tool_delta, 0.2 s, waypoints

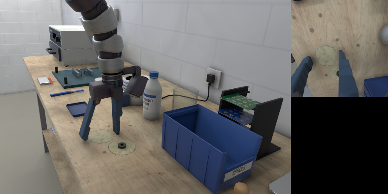R -91 404 694, 4 100 2, 85 -4 52, 100. Camera 416, 2 37 93, 100 -4 0

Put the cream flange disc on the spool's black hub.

R499487502500500500500
